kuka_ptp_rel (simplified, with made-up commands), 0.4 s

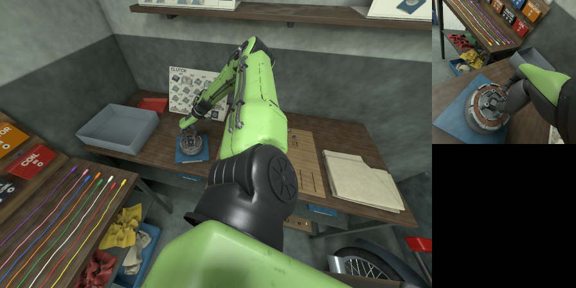R joints -52 105 85 24 79, 419 -478 122, 0 0 -100, 84 54 0, 17, tips 15 24 124, 15 69 125, 7 43 75, -10 40 66. Torso joints 808. Base. Head -66 52. Camera 80 -69 706, 25 -56 -79, -91 -41 0

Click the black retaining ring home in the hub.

PTP_REL {A1 -0.11, A2 -0.18, A3 0.22, A4 -0.27, A5 -0.18}
SET_torso({t1 -7.7})
